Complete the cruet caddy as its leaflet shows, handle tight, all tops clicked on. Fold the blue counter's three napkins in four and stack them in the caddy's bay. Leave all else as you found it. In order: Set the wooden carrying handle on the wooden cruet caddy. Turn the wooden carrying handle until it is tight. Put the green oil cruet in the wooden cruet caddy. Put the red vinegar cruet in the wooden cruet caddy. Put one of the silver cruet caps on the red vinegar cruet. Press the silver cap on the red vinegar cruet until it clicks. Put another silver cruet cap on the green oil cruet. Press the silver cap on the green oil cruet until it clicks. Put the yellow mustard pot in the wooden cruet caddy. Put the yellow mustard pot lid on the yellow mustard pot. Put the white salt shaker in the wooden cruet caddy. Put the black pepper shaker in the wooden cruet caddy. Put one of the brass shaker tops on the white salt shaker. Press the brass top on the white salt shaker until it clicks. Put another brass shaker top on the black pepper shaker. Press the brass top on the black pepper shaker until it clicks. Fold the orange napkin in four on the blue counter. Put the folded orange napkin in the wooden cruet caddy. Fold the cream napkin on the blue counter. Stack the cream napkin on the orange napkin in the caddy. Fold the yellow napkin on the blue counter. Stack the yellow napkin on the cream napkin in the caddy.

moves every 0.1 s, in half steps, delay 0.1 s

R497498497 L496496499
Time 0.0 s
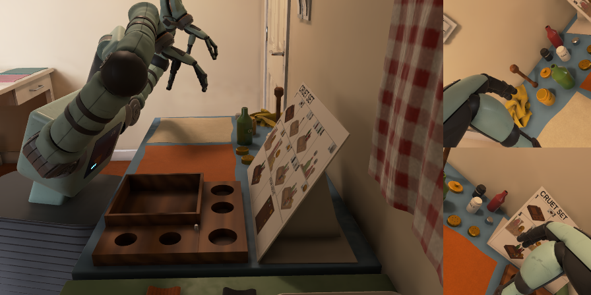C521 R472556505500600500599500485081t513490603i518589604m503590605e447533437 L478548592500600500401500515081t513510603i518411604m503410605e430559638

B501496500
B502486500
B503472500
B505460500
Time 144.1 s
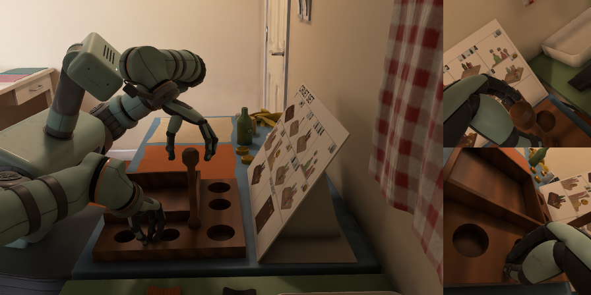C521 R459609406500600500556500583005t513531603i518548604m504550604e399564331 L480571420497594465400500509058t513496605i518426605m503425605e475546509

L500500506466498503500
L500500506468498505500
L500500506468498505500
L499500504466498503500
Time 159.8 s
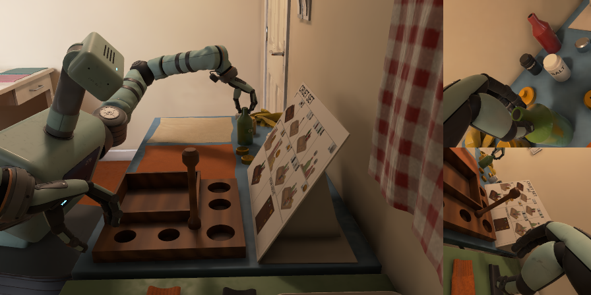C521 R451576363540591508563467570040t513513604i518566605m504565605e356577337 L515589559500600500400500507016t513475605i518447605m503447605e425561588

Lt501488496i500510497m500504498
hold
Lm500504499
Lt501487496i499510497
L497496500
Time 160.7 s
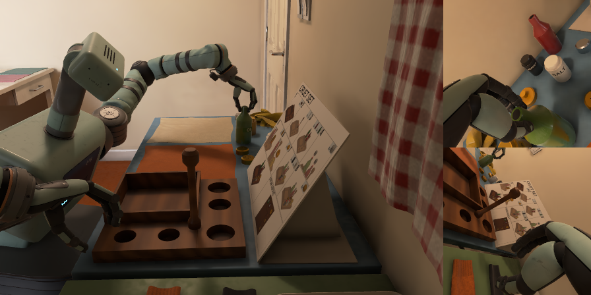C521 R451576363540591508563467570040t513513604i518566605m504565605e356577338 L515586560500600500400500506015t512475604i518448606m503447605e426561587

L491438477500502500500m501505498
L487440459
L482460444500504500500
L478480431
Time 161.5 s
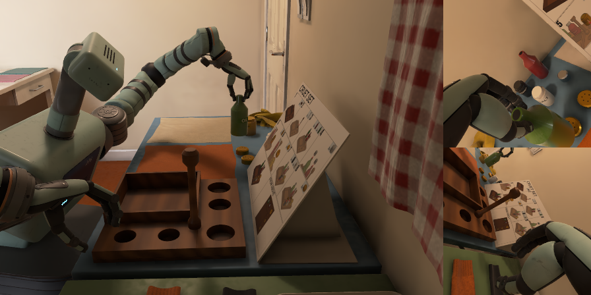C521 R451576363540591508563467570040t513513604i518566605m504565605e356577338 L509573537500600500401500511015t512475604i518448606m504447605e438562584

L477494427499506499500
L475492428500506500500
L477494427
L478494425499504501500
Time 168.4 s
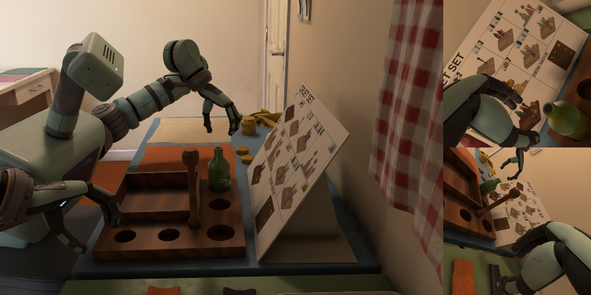C521 R451576363540591508563466570040t513513604i518566605m504565605e356577338 L497574475503600502408502540044t512489605i518432606m504432605e470558555

L524492590511518494500e468532564
L521492590511518494500e464528560
L521492590511518494500
L522492589511518494500
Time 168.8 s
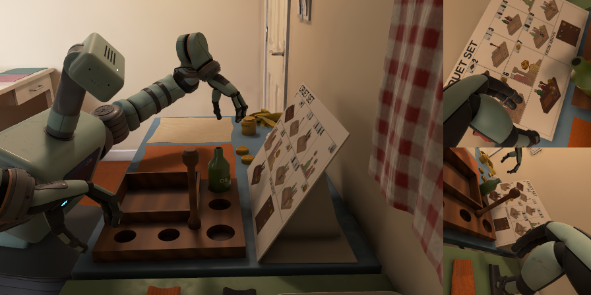C521 R451576363540591508563466570040t513513604i518566605m504565605e356577338 L502573495509599509415502552044t512489605i518432606m504432605e462564569

L525494589511518494500
L531494586513520493500
L545494577513522493500
L557496567513522490500
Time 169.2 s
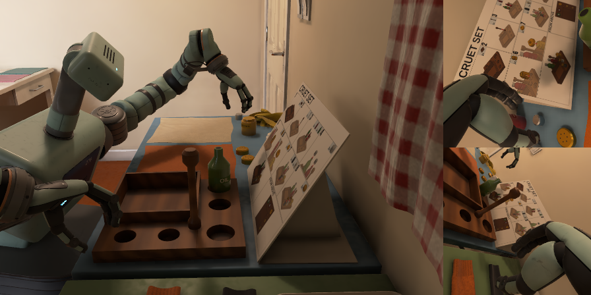C521 R451576363540591508563466570040t513513604i518566605m504565605e356577338 L509572514515598516424501565044t512489605i518432606m504432605e453567578

L570500549513522490500
L580502530511522489500
L586504512511520489500
L589504500510518487500
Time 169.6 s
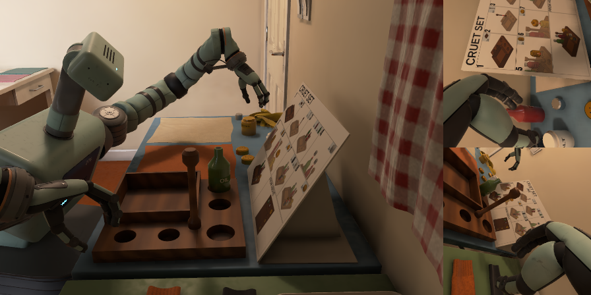C521 R451576363540591508563466570040t513513604i518566605m504565605e356577338 L526572524525595520436501577044t512489605i518432606m504432605e459572574

L586506492508518489500
L580508489507516490500
L573510488506510491500
L565512485504506493500
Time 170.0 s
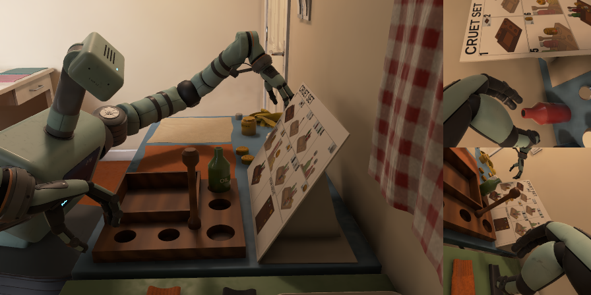C521 R451576363540591508563467570040t513513604i518566605m504565605e356577338 L545575523533592521446500584044t512489605i518432606m504432605e470576563

L554512485
L541512487
L528508488501502499500
L517504491
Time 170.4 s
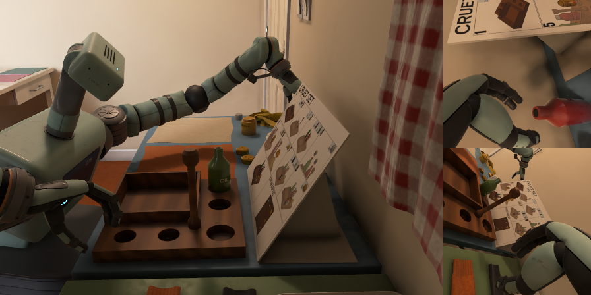C521 R451576363540591508563467570040t513513604i518566605m504565605e356577338 L557578521535591522448500585044t512489605i518432606m504432605e476577555

L507500496
hold
hold
hold
hold
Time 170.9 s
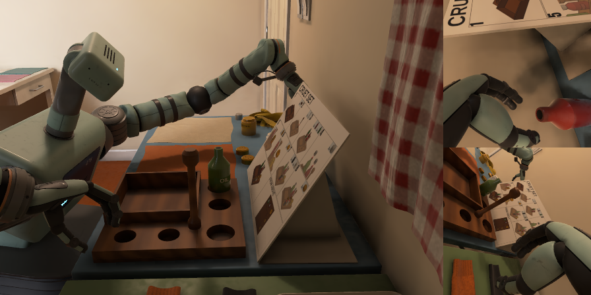C521 R451576363540591508563466570040t513513604i518566605m504565605e356577338 L559579520536591522448500586044t512489605i518432606m504432605e476577554

L497496500
L496496499
hold
L497496500
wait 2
L497506500
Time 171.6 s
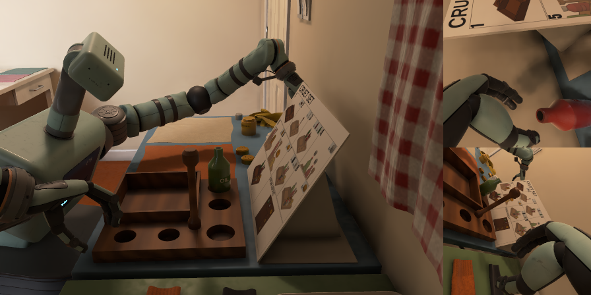C521 R451576363540591508563466570040t513513604i518566605m504565605e356577338 L559579520536591522448500586044t512489605i518432606m504432605e476577554

L496514501
L496522501
L496528501
L497526500
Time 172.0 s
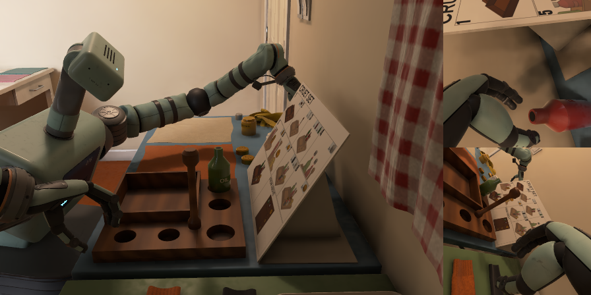C521 R451576363540591508563466570040t513513604i518566605m504565605e356577338 L558584520536591522448500586044t512489605i518432606m504432605e475580556

L499522501
L497518500
L497512500
hold
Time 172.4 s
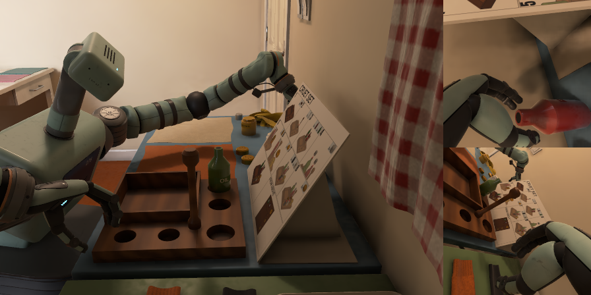C521 R451576363540591508563466570040t513513604i518566605m504565605e356577338 L558588520536591522448500586044t512489605i518432606m504432605e475583558

hold
L497498500
hold
Lt500497500i500503500m500503500
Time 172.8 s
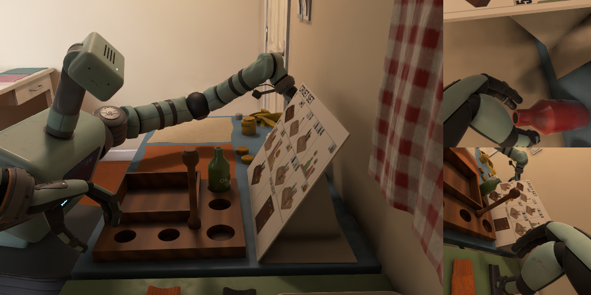C521 R451576363540591508563466570040t513513604i518566605m504565605e356577338 L558589520536591522448500586044t512489605i518432606m504432605e475583558

Lt500495500i500505500m500505500
Lt500495500i500505500m500505500
Lt500495500i500506500m500505500
Lt500495500i500506500m500505500
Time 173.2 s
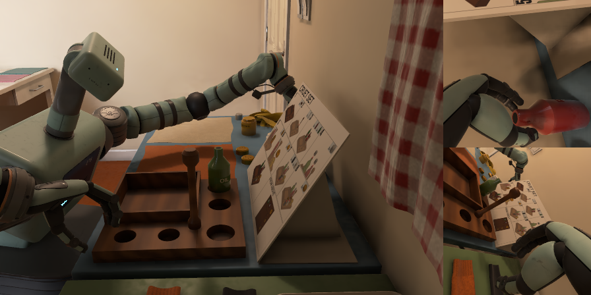C521 R451576363540591508563466570040t513513604i518566605m504565605e356577338 L558589520536591522448500586034t513485605i518438606m504438605e475583558

Li500506500m500505500
Lt500495500i500506500m500505500
Lt500495500i500506500m500505500
Lt500495500i500506500m500505500
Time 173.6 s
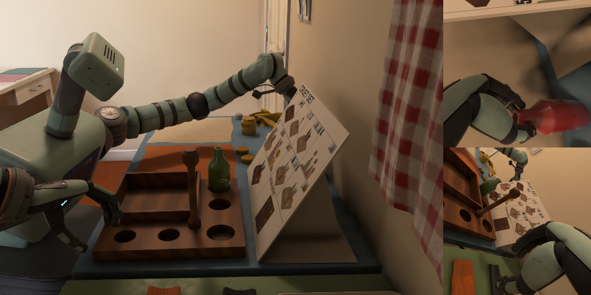C521 R451576363540591508563466570040t513513604i518566605m504565605e356577338 L558589520536591522448500586023t513479605i518445606m504444605e475583558

Lt500495500i500507500m500505500
Lt500495500i500501500m500505500
Lt500500499i500500499m500503500
Lt501492498i500507498m500501499
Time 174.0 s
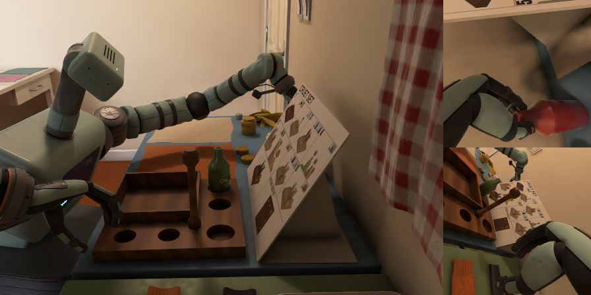C521 R451576363540591508563466570040t513513604i518566605m504565605e356577338 L558589520536591522448500586018t513477605i518447606m504447606e475583558

Lt501487496i499511497m500503498
Lt501486496
L497496503
Lm500504499
Li500511496
